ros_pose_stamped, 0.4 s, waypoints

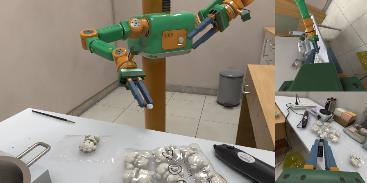R 501 -327 795, 91 0 -41, 5 -99 12, 15. L 398 -95 935, -9 -81 -57, -22 58 -79, 35. Camera 986 -540 1039, -87 34 -37, 38 92 -5
right_pose: {position: {x: 0.5008, y: -0.3269, z: 0.7946}, orientation: {x: 0.837, y: 0.055, z: 0.543, w: 0.038}}
right_gripper: {position: 0.0151}
left_pose: {position: {x: 0.3977, y: -0.0946, z: 0.9348}, orientation: {x: 0.075, y: -0.884, z: 0.452, w: 0.092}}
left_gripper: {position: 0.0352}

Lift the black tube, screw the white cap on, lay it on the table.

right_pose: {position: {x: 0.5341, y: -0.3607, z: 0.7717}, orientation: {x: 0.893, y: -0.093, z: 0.439, w: 0.033}}
right_gripper: {position: 0.0117}
left_pose: {position: {x: 0.3977, y: -0.0945, z: 0.9348}, orientation: {x: 0.075, y: -0.884, z: 0.452, w: 0.092}}
